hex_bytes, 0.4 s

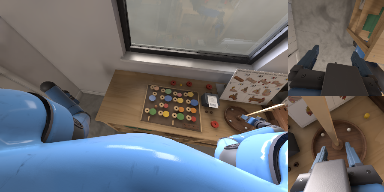R 807 742 202, 34 76 55, 85 0 -52, 53. L -606 732 340, 0 100 0, 99 0 -15, 94. Base. Camera 1650, 0 88 48, 100 0 0

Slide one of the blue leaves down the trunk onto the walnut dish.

71747C67D80E7CE7F5702800800800800800800000800800800
